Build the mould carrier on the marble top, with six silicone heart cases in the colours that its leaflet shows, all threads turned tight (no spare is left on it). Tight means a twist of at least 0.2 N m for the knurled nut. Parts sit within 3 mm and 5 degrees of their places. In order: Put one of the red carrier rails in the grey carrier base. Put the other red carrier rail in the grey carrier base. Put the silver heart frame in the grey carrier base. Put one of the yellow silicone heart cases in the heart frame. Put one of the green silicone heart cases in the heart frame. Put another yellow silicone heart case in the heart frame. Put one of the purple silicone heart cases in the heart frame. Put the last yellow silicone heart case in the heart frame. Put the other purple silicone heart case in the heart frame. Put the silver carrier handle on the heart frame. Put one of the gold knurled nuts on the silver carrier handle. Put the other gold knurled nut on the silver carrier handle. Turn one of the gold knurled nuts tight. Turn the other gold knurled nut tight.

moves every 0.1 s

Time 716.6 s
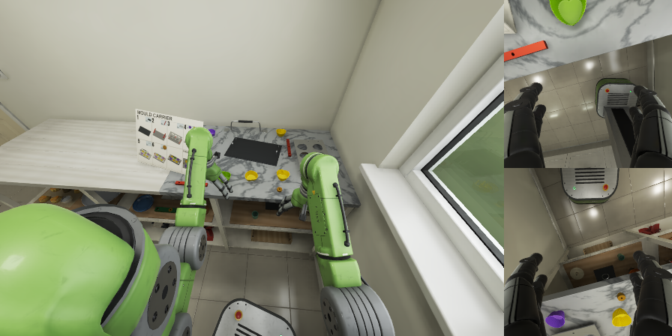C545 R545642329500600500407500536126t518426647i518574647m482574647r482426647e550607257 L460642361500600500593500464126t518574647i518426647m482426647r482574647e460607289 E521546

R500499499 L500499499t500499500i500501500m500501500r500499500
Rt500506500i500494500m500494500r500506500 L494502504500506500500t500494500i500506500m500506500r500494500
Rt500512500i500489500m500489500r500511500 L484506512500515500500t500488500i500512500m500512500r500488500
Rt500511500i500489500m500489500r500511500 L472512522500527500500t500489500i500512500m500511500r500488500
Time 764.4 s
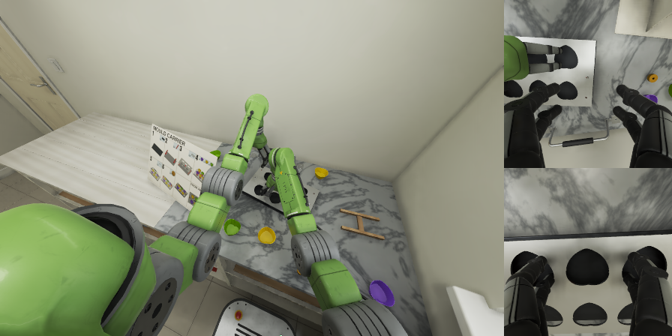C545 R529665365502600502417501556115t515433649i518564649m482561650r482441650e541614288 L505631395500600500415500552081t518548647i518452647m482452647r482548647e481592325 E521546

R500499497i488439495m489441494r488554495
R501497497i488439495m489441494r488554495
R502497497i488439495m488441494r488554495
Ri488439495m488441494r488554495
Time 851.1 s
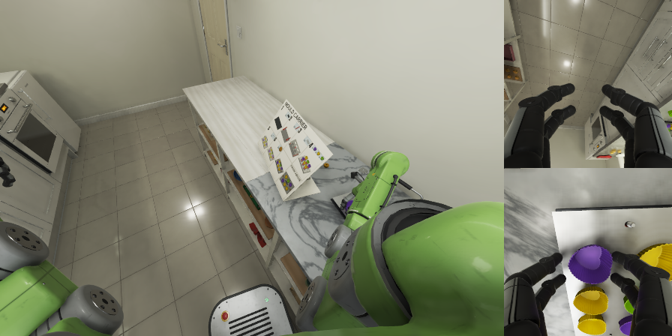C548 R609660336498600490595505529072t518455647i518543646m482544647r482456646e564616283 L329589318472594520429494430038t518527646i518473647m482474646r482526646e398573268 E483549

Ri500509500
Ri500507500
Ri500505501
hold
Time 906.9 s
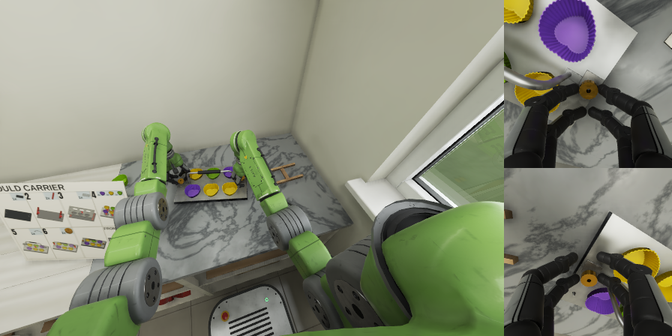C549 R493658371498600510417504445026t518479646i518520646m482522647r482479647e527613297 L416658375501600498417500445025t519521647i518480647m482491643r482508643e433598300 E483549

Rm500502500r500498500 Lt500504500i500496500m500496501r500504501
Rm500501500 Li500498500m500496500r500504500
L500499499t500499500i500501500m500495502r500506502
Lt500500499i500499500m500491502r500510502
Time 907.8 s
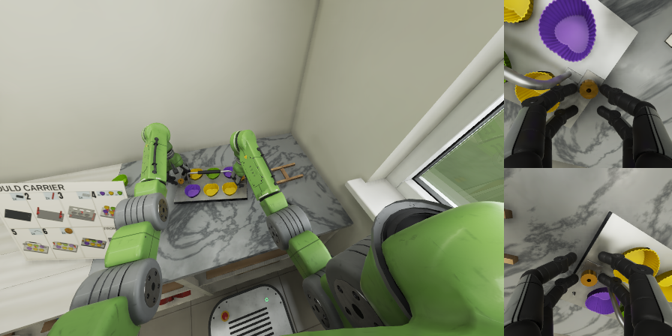C549 R493658371498600509417503445029t518477647i518522647m482523647r482477647e526613297 L416658375501600499417501445031t519524647i518477647m482477647r482523647e433599300 E483549

Lm500499500
hold
hold
R500500499
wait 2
R501499500499496500500 L500499498500496500500t500499500
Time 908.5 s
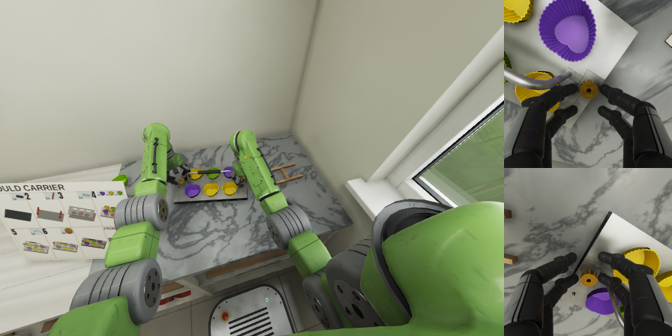C549 R493658371498600509417503445029t518477647i518522647m482523647r482477647e526613297 L416658375501600499417501445031t519524647i518477647m482477647r482524647e433599300 E483549

R503499503495477498500 L499499495500477501500r500499500
R504499506492456496500e497488512 L497499492501456502500e500504495
R504499508494444496500e496493514 L496500491501444501500e500504493
R504500508497441498500e497499511 L496500490500441500500e499500494
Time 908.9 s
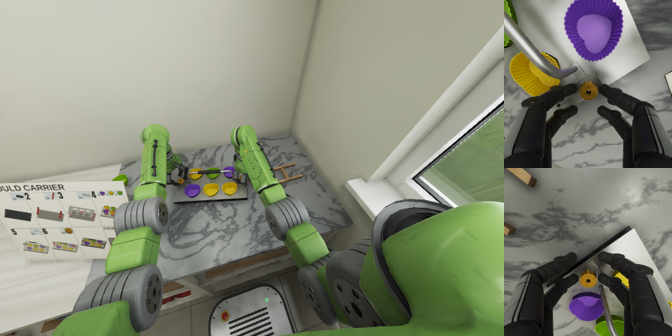C549 R494658373499600501455500411029t518477647i518522647m482523647r482477647e525610303 L414658373500600500455500411030t519523647i518477647m482477647r482523646e433600297 E483549

R502499508500441499500 L498499490500441500500
R500498508501441500500t500503500i500497500m500497500r500503500 L500499489500441500500t500497500i500503500m500503500r500498500
R498498507501441500500t500505500i500494500m500495500r500505500 L503499489500441500500t500495500i500505500m500505500r500495500
R497498507500441500500t500505500m500494500 L504499490500440500500t500495500i500505500m500505500
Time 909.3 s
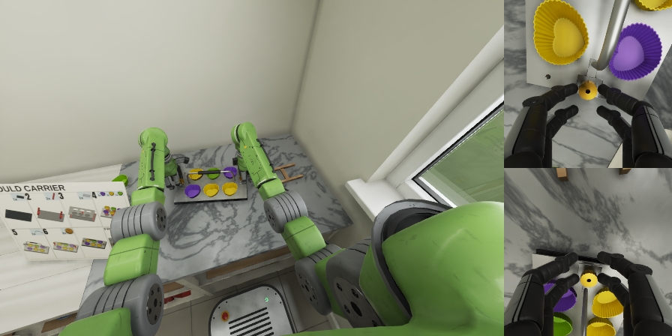C549 R494658377500600500526500403027t518479647i518521647m482522647r482478647e524607306 L414658369500600500526500403027t519521647i518478647m482478647r482522646e434600294 E483549

R496499506500440500500t500505500i500494500m500494500r500505500 L506499492500441500500t500495500i500505500m500505500r500495500
R495499505501444500500t500503499i500495498m500494498r500506498 L507499493500445500500t500499500i500500499m500505500r500495500
R496499502501464501500t500513494i500481491m500479490r500521491 L505499495500464500500t500487495i500520492m500518493r500482493e502498499
Rt500521489i500469482m500466481r500534482 L502499498500485500500t500474487i500537480m500533481r500467481
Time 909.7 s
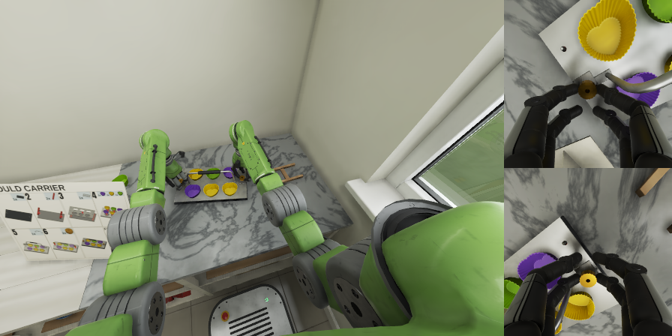C549 R492658379500600500588500453008t518487645i518511644m482518647r482481646e523602308 L416658367500600500588500453022t518518647i518480646m482487645r482512645e435598291 E483549

R500499499t500521489i500471482m500463479r500537479 L501499499t500468482i500544473m500537475r500463475
R501499499501504500500t500512494i500483491m500468483r500533483 L500499499500504500500t500472484i500540477m500525483r500475483
R503498497500523500500t500505497i500493496m500476489r500524489e501495500 L498499501500524500500t500472485i500539478m500524485r500476485
R506498494500544500500t500497500i500502501m500486495r500514495 L495498503500545500500t500473487i500538480m500523487r500477487
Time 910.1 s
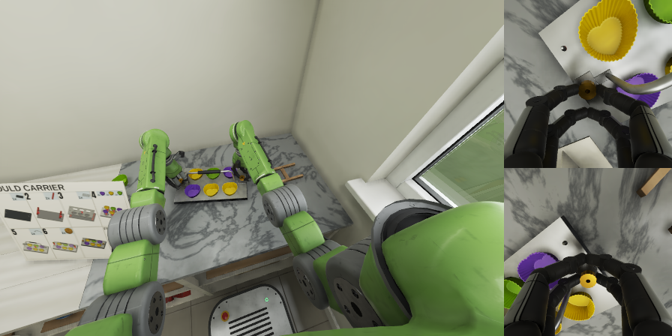C549 R493658379500600500583500445000t518492643i518503641m482517646r482482646e523602308 L416658367500600500583500445018t519516646i518482646m482495641r482505641e435598292 E483549

R506499492500557500500t500490503i500512505m500496499r500504499 L495498505500557500500t500474487r500478487
R505499491500559500500m500496499r500504499e501507498 L496498507500559500500i500537480m500522487e496505510
R503499490499559500500t500499501i500503501m500489496r500510496e500500499 L498499508500559500500t500475487i500536481m500521487r500479487e496505511
R502499490499559500500t500515493i500481489m500472486r500528487 L500498508500559499500t500476488i500535482m500520488r500480488
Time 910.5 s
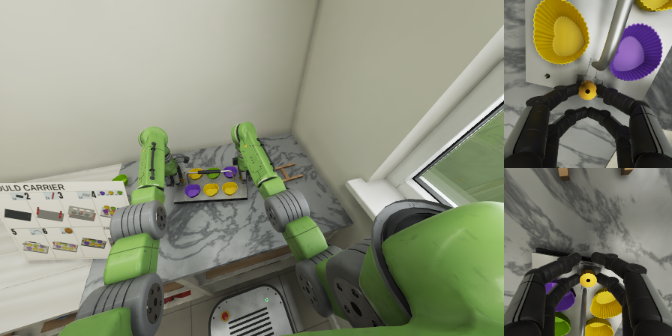C549 R494658377500600500528500404013t518484645i518512645m482519647r482481646e525604305 L414658369499600500527500404018t519516646i518482646m482495642r482505642e434600295 E483549

R500499490500560500500t500527484i500464475m500457472r500542473 L502498508500559499500t500476489i500534483m500520489r500481489
R498499491500560500500t500525484i500466474m500454468r500546469 L504499508500559500500t500482492i500526488m500515492r500485492
R496499491500559501500t500514492i500480487m500464479r500536479 L506498507501559500500t500494498i500509497m500505498r500495498
R496498493499552501500t500496501i500504501m500486494r500514494 L507498505501552500500t500500499i500499500m500499500r500501500
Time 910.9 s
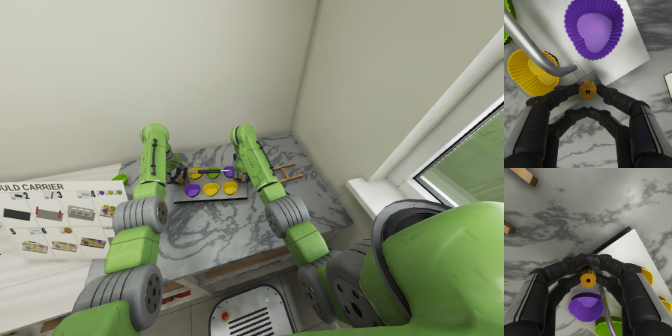C549 R494657373500600501438500421000t518492641i518502639m482517646r482483646e525609303 L415657373500600500439500421020t519517646i518482646m482494642r482505642e434599298 E483549

R500498498499513500500t500484504i500522507m500504500r500496500 L503499500500513500500t500501500i500499500
R504499503500470500500t500482505i500524508m500506501r500494501 L498499495500470500500i500498500m500499500r500501500
R505499506501446500500t500487504i500519506m500506501r500494501 L496499492500446500500t500501500i500497500m500498500r500502500
R504500506500441500500i500508502 L497500490500441500500t500503499i500495500m500493501r500507501e499500494
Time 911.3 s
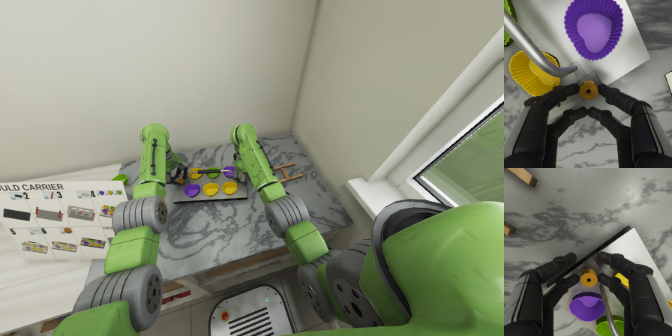C549 R494657373500600500455500411032t518475646i518523647m482523647r482478646e525608303 L415657373500600500455500411025t519520647i518479646m482492643r482508643e434599298 E483549

R503499507500441500500t500500501i500501500m500501500r500499500e499491505 L499499490500441500500t500504499i500496500m500489502r500511502e500501494
R501500508500441500500t500502500i500498500m500497500r500503500 L500500489500441500500t500497500i500503500m500495504r500505504
R499500508501441500500t500507500i500496500m500495500r500505500 L502500489500441500500t500496500r500502503
R497499507501440500500t500505500i500496500m500495500r500505500 L504499490500440500500i500505500
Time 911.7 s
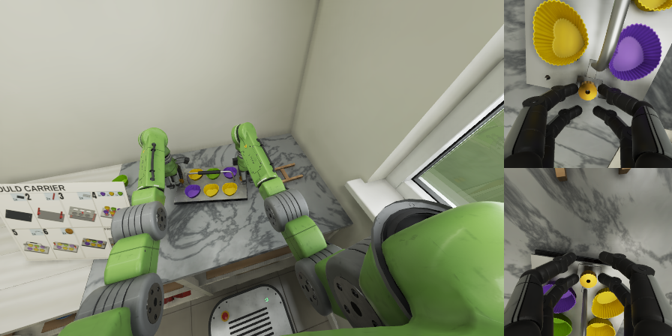C549 R494659377500600500536500407030t518477647i518523647m482522647r482479647e524605306 L414659369500600500536500407025t519520646i518479647m482484646r482515646e434600294 E483549

R495499505501440500500t500505500i500495500m500495500r500505500 L506499492500440500500t500495500i500505500
R494498504501445500500t500505500i500495500m500494500r500501500 L507499493500444500500i500500499
R496499502500464500500t500505500i500495500m500499500 L505499495500464500500t500495498i500509497m500509496r500492497
Rt500503499i500495499m500494498r500507498 L502499497t500482492i500528487m500527486r500474487
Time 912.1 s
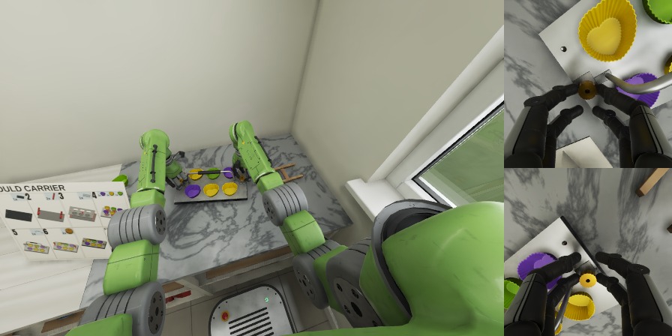C549 R492658379500600500588500453018t518484647i518518647m482519648r482480647e523600308 L416658367500600500589500454022t519518647i518479647m482487646r482513646e435598291 E483549

Rt500510495i500484493m500481492r500520492 Lt500473485i500542476m500538475r500462476
R501499499501504501500t500517491i500475487m500471486r500530486 L500499499500504500500t500474486i500539477m500529481r500471481
R503499497501523501500t500515492i500478488m500470485r500530485 L498499501500523500500t500478490i500532484m500522488r500478488
R506498494500545500500t500509496i500487494m500471486r500528487e501504499 L495498503500545500500t500485494i500523491m500514494r500486494e496506508
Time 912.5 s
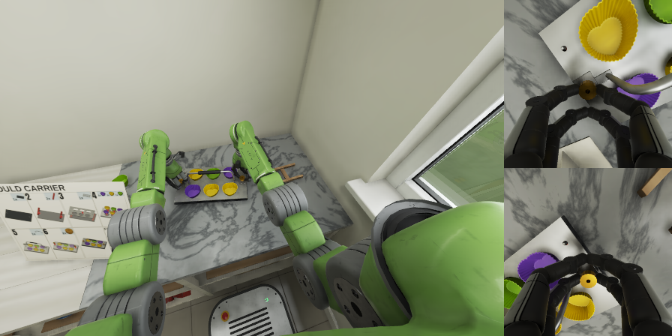C549 R493659379499600500584501445000t518493642i518504641m482518647r482483646e524601308 L416659367500600500584500445019t519516646i518482646m482496642r482505643e435598292 E483549

R507498492499557500500t500502499i500497499m500479491r500520492 L495498505500557500500t500489496i500518494m500509497r500491497
R505499491500559500500t500494502i500507503m500490497r500510497 L496499506500559500500t500487495i500521492m500511495r500488495
R503498490500559500500t500491503i500511504m500495499r500505499 L498499507500559500500t500486494i500523491m500513493r500487493
R502499490499559500500m500494498r500505498 L500499508500559500500t500485493i500523490m500514492r500486492
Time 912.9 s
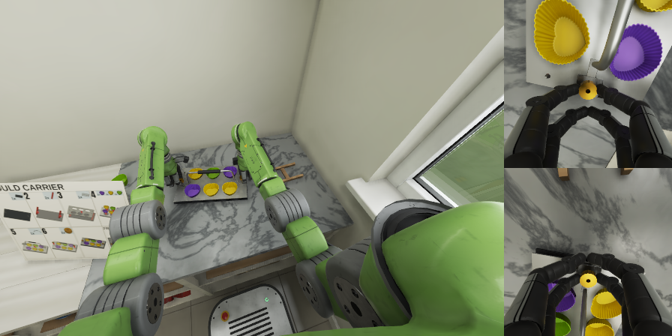C549 R494657376500600501527501404001t518490643i518507643m482518647r482482647e525605305 L414657369500600500527500404020t519517646i518482646m482495644r482506644e434599295 E483549

R500499490499559500500t500503499i500497498m500484494r500515494 L502499508500559500500t500484493i500524490m500515492r500485492
R498499490500560500500t500510496i500487494m500478491r500521491 L504499507500560500500t500488495i500519493m500512494r500488494
R496499491500559500500t500505498i500493497m500484494r500515494 L506499506501560500500t500496498i500506498m500504498r500496498
R495499493500555501500t500493502i500508503m500496498r500504498 L507499505501555500500t500501500i500499500m500499500r500501500
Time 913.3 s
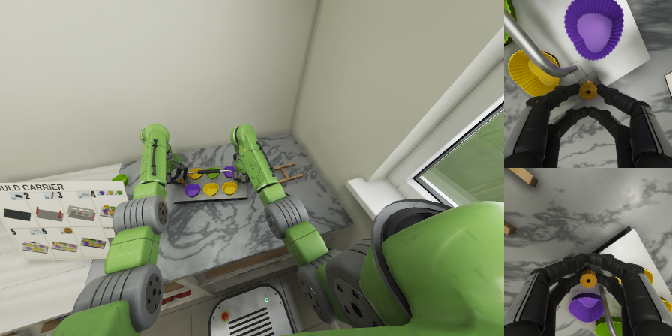C549 R494658372500600500438500421000t518492643i518505641m482518647r482482647e525610303 L415657373500600500438500422020t519518646i518482646m482495643r482506644e434599298 E483549

R497499495499536501500t500486504i500517506m500504500r500496500 L505499502500536500500i500498500m500499500r500501500
R499499498499515500500t500487503i500516504m500505499r500495500 Lt500501500i500498500m500498500r500502500
Rm500505500r500495500 Lt500501500i500497500m500498500r500502500
R500499499500500500500m500503500r500497500 Lt500505500i500495500m500492501r500507501
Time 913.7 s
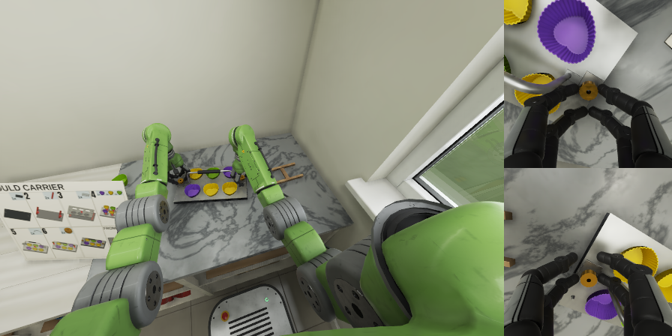C549 R493657372500600500416500445028t518478646i518522646m482523646r482478647e524612303 L416657374500600500417500445025t519521647i518479646m482493644r482509644e434600299 E483549

Rm500501500r500499500 L500499499t500505500i500497500m500487502r500511502
Li500499500m500488502r500511502
R501499499500496500500m500499500 L500499498500496500500t499499500m500491502r500508502
R503500501500476500500 L498499496500477500500m500495501r500505501e498501500
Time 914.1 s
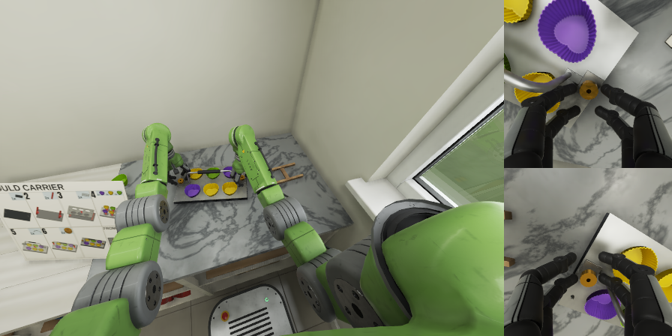C549 R493657372500600500417500444031t518477647i518523646m482524647r482476647e524612303 L416657374500600500418500443033t519525647i518476647m482480646r482520646e434599299 E483549

R505500504501455500500 L495499494501456500500
R505499506501443500500 L495499492501444500500
R504499506501441499500 L497499490500441500500r500501500
R502499507500441500500 L499498489500441500500
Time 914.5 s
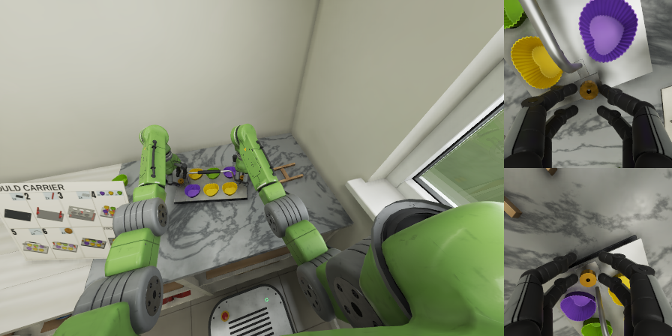C549 R494658374500600500475500403031t518477647i518523646m482523647r482476647e525608304 L414658372500600500474500403030t518523647i518477647m482478646r482522647e433600297 E483549

R501499508500441500500t500503500i500498500m500497500r500503500 L500499489500440500500t500497500i500503500m500503500r500497500
R499499508500441500500t500505500i500496500m500495500r500505500 L502500490500441500500t500495500i500505500m500505500r500495500
R497499507501440500500m500495500r500505500 L504499491500441499500t500495500r500495500e502498496
R495499506501441500500t500505500i500496500m500495500r500505500 L506499492500441499500t500495500i500505500m500505500r500495500
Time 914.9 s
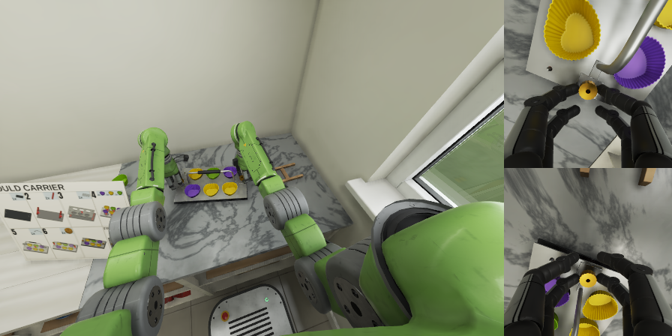C549 R494658378500600499555499417023t518481646i518520646m482520647r482480647e524603307 L415658368500600500554500416024t518520647i518480647m482481646r482519647e434599293 E483549

R494498504501445500500t500505500i500496500m500500499r500500499 L506499493500444500500t500498500i500502500m500501500r500498500
R496499502500464500500i500496500m500500499r500499499 L505500495500464500500t500485494i500520492m500519492r500481492
Rt500501500i500499500m500497499r500503499 L502499497500486500500t501473486i500537479m500534480r500465479
Rt500506497i500491496m500486496r500514496 Lt501470483i500541474m500536477r500464476
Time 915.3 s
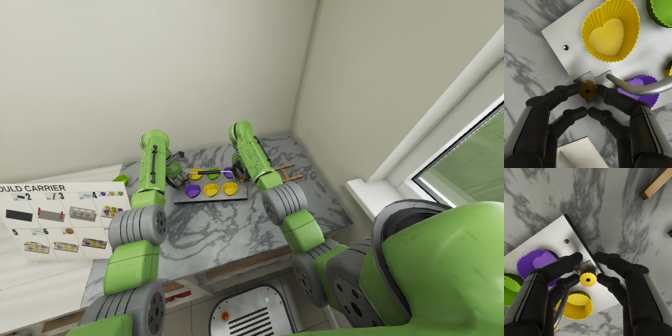C549 R492659379500600500590499456015t518486646i518516646m482520646r482480646e523600309 L416659367500600500589500455019t518517646i518482646m482494642r482505642e435599291 E483549

R501500498501504501500t500515492i500478489m500473488r500527489 L500498499500504500500t500478489i500533483m500519490r500481490
R503499496501523500500t500523487i500468481m500462479r500537480 L498498501500523500500t500483492i500526488m500512494r500488494
R506499494500545500500t500516491i500476487m500463480 L495498504500544500500t500484493i500524489m500510495r500490495
R506499492500557500500t500509496i500488494m500471486r500528487 L495498506500556500500t500485493i500523490m500510495r500490495
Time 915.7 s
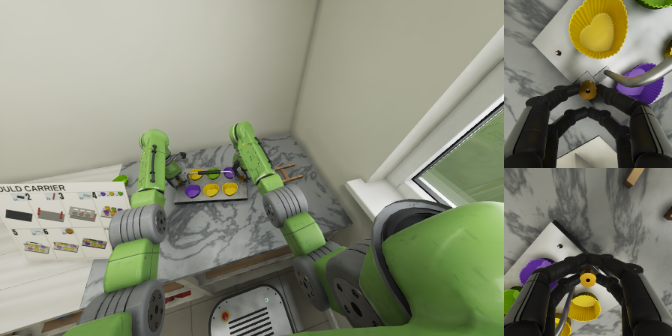C549 R493659378500600500572500431000t518494642i518504640m482517646r482482646e524603307 L415659367500600500572500430019t519517646i518482646m482494642r482505642e434599292 E483549

R505499491500559501500t500501500i500498500m500480493r500519493 L496498507501559500500t500481492i500526488m500513493r500486493
R503499490500559500500t500494502i500507503m500490497r500509497e501507498 L498498507501560500500t500478489i500531484m500518490r500482489e497505510
R502499490499559500500t500492503i500512504m500495499r500505499e500500499 L500498508501560500500t500475487i500535481m500522487r500478487e498504511
R500499490500559500500t500493502i500510503 L502498508500559500500t499473486i500538478m500524485r500476484
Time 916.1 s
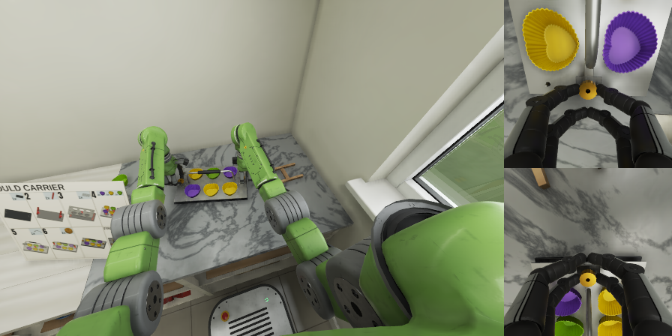C549 R494657375500600500497500400005t518489644i518510643m482518647r482481646e525605304 L414658371500600500496500400019t519517646i518482646m482495641r482505642e433600296 E483549

R498499490500559500500t500499500i500502501m500490497r500510497 L504498508500559500500t500479490i500530485m500519489r500481489
R496500491500559500500t500499500i500501501m500493498r500507498 L505498507500559500500t500493497i500511496m500506497r500493497
R496500493499552501500t500494501i500505501m500500499r500501499 L506498505501551500500t500501500i500499500m500499500r500501500
R500500498500513501500t500490502i500510502m500505500r500497500 L502498500501513500500t500501500i500498500m500499500r500501500
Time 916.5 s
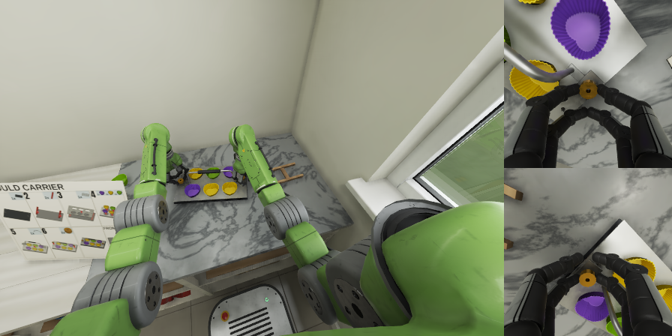C549 R493657372500600500426500433014t518485645i518515645m482518647r482480647e525609302 L415657374500600500426500433021t519519646i518482646m482494642r482506642e434600299 E483549

R504500502500470500500m500505500r500497500e500500505 L498498495500470500500t500501500i500498500m500499500r500502500
R505499505500446499500i500505501m500504500r500497500e500495507 L496499491500446500500t500501500i500498500m500498500r500502500e498500497
R504499507500441500500t500499500m500502500 L497500490500441500500t500502499i500497500m500497500r500503500
R503500508500441500500 L499501489500441500500t500502499i500498500
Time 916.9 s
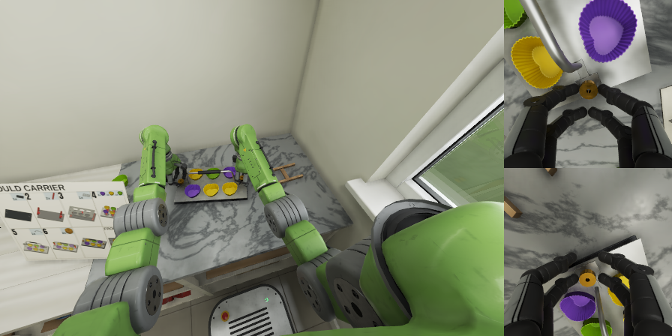C549 R494658374500600500475500403030t518477647i518523647m482523647r482477647e525609304 L414658372500600500474500403026t519521646i518479646m482491642r482509642e433601297 E483549

R501499509500441500500t500503500i500497500m500497500r500503500 L500500490500441500500t500497500i500502500m500494504r500506504
R498498508501441500500t500505500i500495500m500495500r500505500 L502500490500441500500t500497501i500504501
R497499506501441500500t500505500i500495500m500495500r500505500 L504499490500441500500t500497501
R495499505501441500500t500505500i500495500m500495500r500505500 L506499491500441499500t500501500i500505500
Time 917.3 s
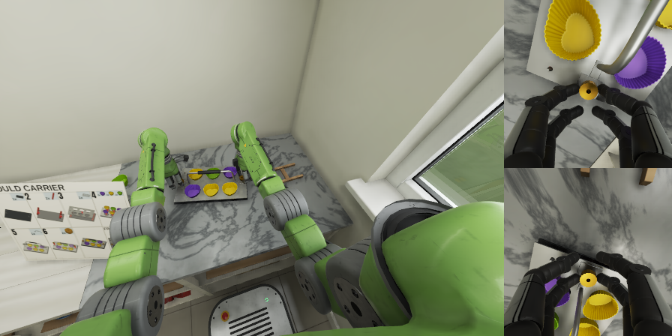C549 R494658378500600500555500416022t518481647i518519647m482520647r482480647e524604307 L415658368500600500554501416024t519520647i518480647m482486646r482514646e434599293 E483549

R494499505500445500500t500502500i500498500m500499500r500501500 L507499492500444499500t500493497i500510496m500507497r500492497
R496499502500464500500t500508497i500488495m500487495r500514495 L505499495500464500500t500480491i500529486m500526487r500474487
R499499500501485500500t500517491i500474487m500472486r500528486 L502499497500485500500t500469484i500543472m500539474r500461474
Rt500524486i500465479m500461477r500539477 Lt500467481i500547467m500536473r500465473
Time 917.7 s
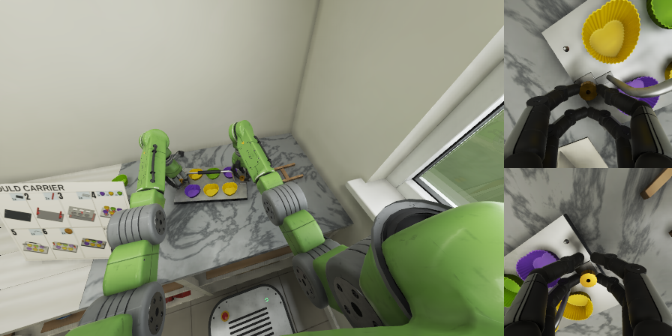C549 R492658379500600499589500455008t518488645i518511644m482519647r482482647e523601308 L416658367500600501589500455019t519517645i518482646m482494642r482505642e435597291 E483549

R501498498501504500500t500516491i500476486m500463479r500537479e500499501 L500499498500504500500t500468482i500545469m500533476r500467475e499503503
R504498496500523500500t500508496i500488493m500471486r500529486e499497502 L497498499500524500500t499470483i500543472m500531478r500468477e498505506
R506498494500545501500t500502499i500497499m500480492r500520492 L494498502500545500500t499472485i500542474m500530480r500469479
R506498492500557501500t500495502i500507503m500490497r500510497 L494498504500558501500t499473486i500541475m500529481r500470480
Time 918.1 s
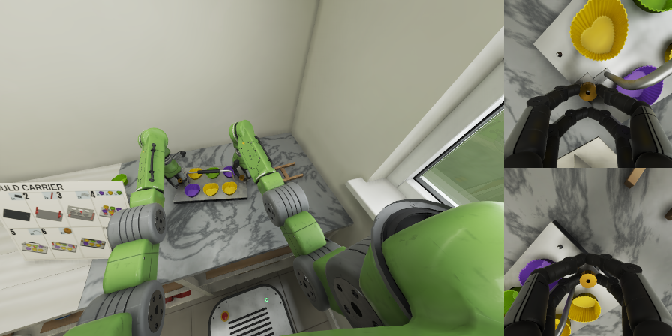C549 R493658378500600500572500431000t518492642i518503641m482518646r482482646e524600307 L416657368501600500573500431018t519517645i518483646m482495642r482505642e434598292 E483549

R505498491500559500500t500491503i500513505m500496499r500504499 L494498505500561501500m500528481r500471480
R503498490499559500500i500511504m500496499 L496498507500561500500t500474486i500540476m500528481r500472481
R501499490499559500500t500504498i500495497m500483493r500518493 L497498507500560500500t500474487i500539477m500527482r500472482
R499499490500559500500t500518491i500475486m500468483r500533483 L499498508501560500500r500473482
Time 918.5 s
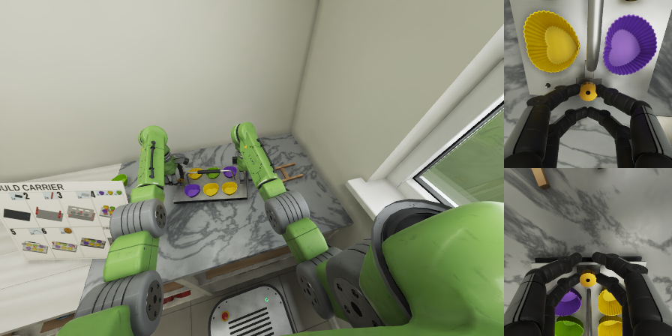C549 R494657375500600500507500400014t518484645i518514645m482518646r482481647e525606304 L414657370500600500507500400018t519517645i518483646m482495642r482505642e433599296 E483549

R498499490500559500500t500523487i500468480m500462477r500539477 L501498508501560500500t500480491i500530485m500521488r500479488
R496499491500559500500t500510495i500485491m500471485r500530485 L503498507500560501500t500493498i500511497m500508497r500492497
R495499492499555501500t500494502i500506502m500490496r500511495 L505498506500557501500t499500500i500499500m500499500r500501500
R497499495499536501500t500484505i500521507m500504501r500497500 L504498504501537500500t499501500
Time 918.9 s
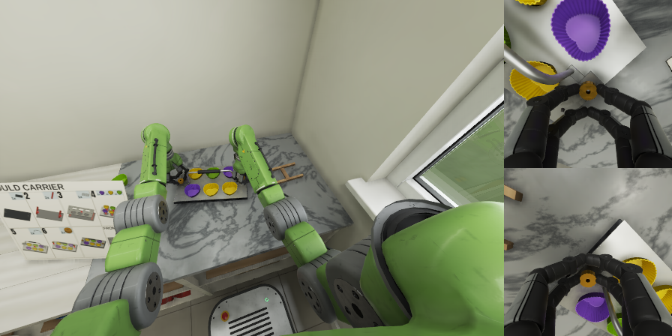C549 R493657372500600501425500434000t518492642i518503640m482517646r482482646e524611303 L415657374500600500425500434021t519518646i518482647m482494643r482506643e434599299 E483549

R499499497500515500500t500483504i500522507m500506501r500495500 L502499501501516500500t500501499i500499499m500499499r500501499
Rt500489503i500516505m500506501r500495501 Lt500501499i500499499m500499499r500501499
Lt500503499i500497500m500497500r500503500
Rm500501500r500499500 Li500497500
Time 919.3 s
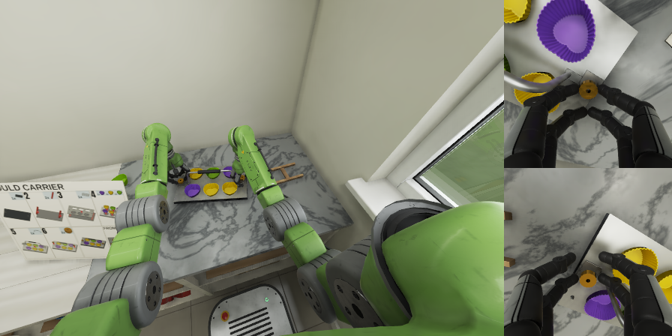C549 R493657371500600501417501445032t518476646i518524647m482523647r482477647e524612303 L416657375500600500416500445026t519521645i518479646m482492642r482508643e434600299 E483549

R501499500499494500500 L500499498500494500500i500498500m500497501r500503501
R503500502499474500500t500501500i500499500 L498499496500474500500t500500501m500491502r500509502e498500500
R505500505500454501500e500495503 L496500493500454500500m500489503r500511503e497500498
R505499507500443501500t500501500e501499503 L495500491500443500500m500490503r500510503e497499496
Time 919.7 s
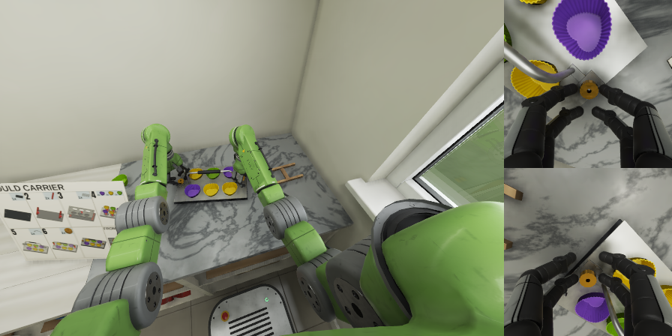C549 R493658372500600500439500420031t518476647i518524647m482523647r482477646e525611303 L415658374500600500439500421029t519523646i518477646m482484644r482516645e434601298 E483549

R504499507500441500500 L497500490500441500500m500494502r500506502
R502499508500441500500 L499499490500441500500m500497501r500504501
R500499508501441500500t500503500i500496500m500496500r500503500 L500499490500441500500t500498500i500502500m500502500r500497500
R498499507501441501500t500505500i500494500m500495500r500505500 L502499490500441500500t500496500i500504500m500504500r500495500
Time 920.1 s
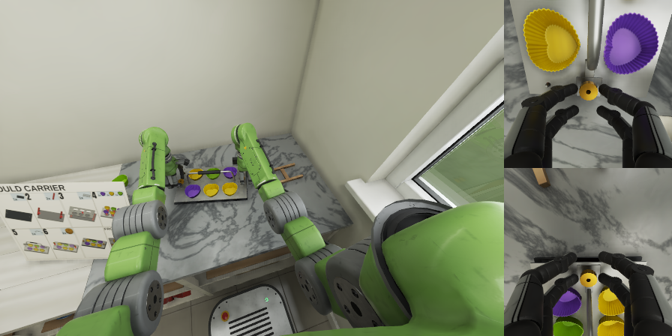C549 R494659376500600499518499402029t518477647i518523647m482523647r482477646e524608306 L414659370500600500518500402028t519522646i518478646m482479646r482521647e434600295 E483549

R497499506501441501500t500505500m500495500 L504499490500441499500
R496498506501441500500t500505500i500494500m500495500r500505500 L507499491500441499500t500499500i500504500m500504500r500495500
R495499505501446500500t500502500i500499500m500499500r500501500e497494504 L507499493500446500500i500500501m500500501r500499500e503497496
R496499502501466500500t500508496i500486494m500485494r500515494 L505499496500466500500t500486495i500521492m500519492r500480491
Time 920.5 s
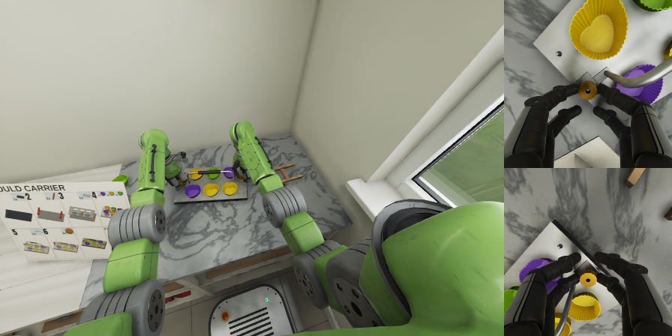C549 R492659379500600499584500446017t518483647i518516647m482520647r482480647e523604309 L416658367500600500584500445024t519520646i518480647m482483646r482516646e435598292 E483549

R499499500500487500500t500518491i500472485m500470485r500530485 L502499498500487500500t500473487i500538479m500536479r500464478
Rt500524487i500465478m500461477r500539478 Lt500466480i500547467m500542469r500459469
R501498498500506501500i500475484m500461477r500539477 L499499499500506500500t500468481i500545469m500532476r500469477
R503498496501526500500t500511495i500485492m500469484r500530485 L497498500500526500500t499468481i500544470m500532477r500469478
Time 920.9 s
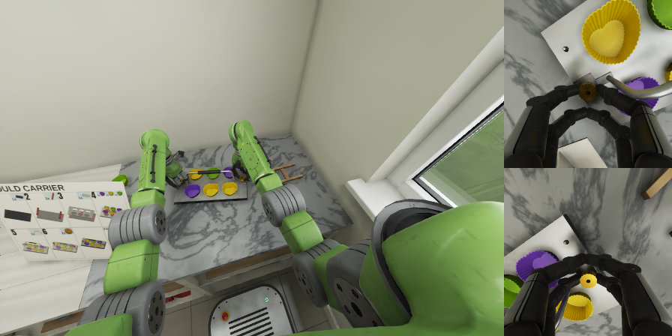C549 R492659379500600499589500454000t518492642i518502640m482517646r482483646e523604308 L416658367500600500588500453017t519516645i518483646m482494641r482504640e435598291 E483549

R506498494500546500500t500504498i500495498m500478491r500521491 L494498502500546500500t499468482i500544471m500532478
R506498492500557500500t500497501i500504502m500487496r500512496 L494498504500557500500
R505498491500559500500t500491503i500512504m500496499r500503499 L495498506501560500500
R503499490500559500500r500504499 L496498507501561500500
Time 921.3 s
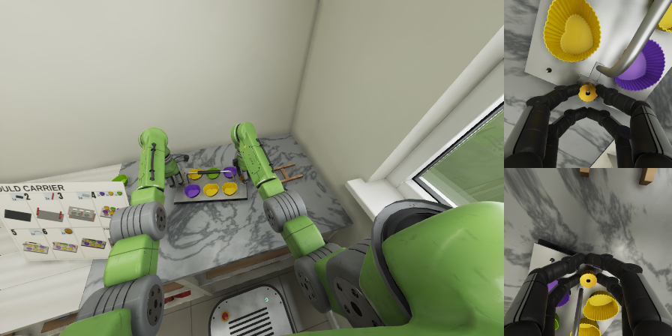C549 R494658377500600500536500407002t518488644i518506642m482518647r482482646e524609306 L414658369500600500536499407017t519516645i518483646m482494642r482504641e434599294 E483549

R501499490499559500500t500499500i500502501m500489496r500511496 L498498508501560500500
R499499490499559500500t500514494i500482491m500474488r500527488e500496496 L500498508500560500500t500469483i500543472r500470479e498503511
R497499491499559500500t500518491i500475487m500468484r500532484e500494495 L501497508501560500500t500477489i500533483m500523486r500478486e498503508
R495499491499559500500t500507497i500489495m500478490r500522490e499496498 L503497508501559500500t500493498i500510497m500507497r500493497e501502509
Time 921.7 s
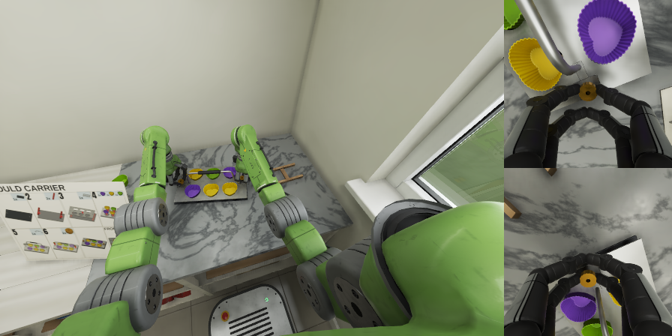C549 R494659373500600500455500411000t518492642i518503640m482517646r482482646e525610304 L414659373501600499454500411018t519517645i518483646m482494642r482504641e433601298 E483549

R495499493500549500500t500492502i500510503m500494497r500506497e498499500 L504498506501549500500t499500500i500499500m500499500r500500501e501500507
R499499498500508500500t500484504i500521506m500505500r500496500 L501498501501509500500t500501500m500499500r500501500
R504499503500467500500i500521506m500506500r500495500e500498504 L497498496501468500500t500501499i500499499m500499499r500501499
R505499506500445500500i500514503m500506500r500495500e500497507 L496499492500445500500t500501499i500499499m500499499r500502499e499498498
